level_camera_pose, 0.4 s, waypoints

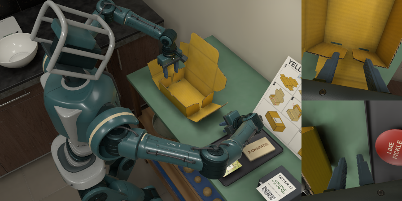R 193 1202 898, -38 76 52, 43 64 -63, 20. L -16 1159 1204, 0 100 -1, -83 -1 -55, 48. Base. Camera 1243, -7 74 66, 100 10 0
R548800474462576552543564437020 L496790551500600499417499445048 B500500500

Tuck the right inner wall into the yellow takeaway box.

R548800475462577552543564437020 L495793551490599493417488445036
